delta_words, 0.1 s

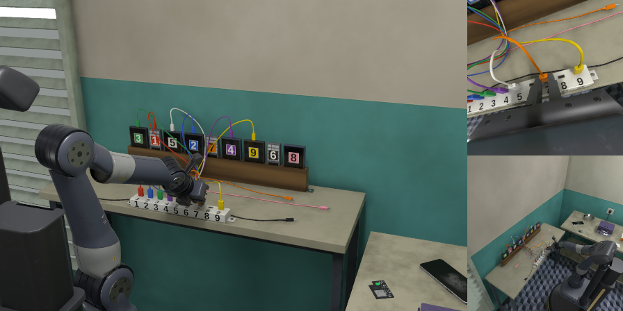R -122 736 1447, 27 69 67, 93 0 -37, 15. Base. Camera 1639, -1 38 92, 100 2 0

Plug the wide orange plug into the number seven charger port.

R down 3 tipaway 0 close 15
